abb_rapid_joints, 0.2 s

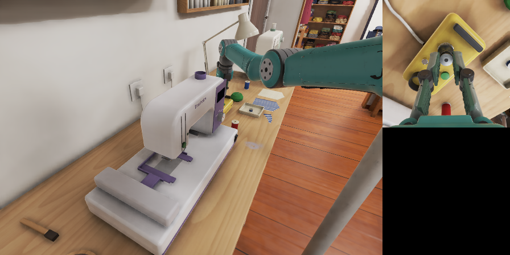R joints 47 64 28 0 -84 0, 879 -618 100, 8 -10 -99, -73 -68 0, 19. Camera 532 324 538, 41 -73 -55, -87 -49 1
MoveAbsJ [46.8,64.0,27.8,-0.3,-84.2,0.3], vmax, fine, tool0;
g_MoveTo 19.0;

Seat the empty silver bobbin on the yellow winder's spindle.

MoveAbsJ [46.8,64.4,26.8,-0.3,-83.1,0.1], vmax, fine, tool0;
g_MoveTo 0.0;
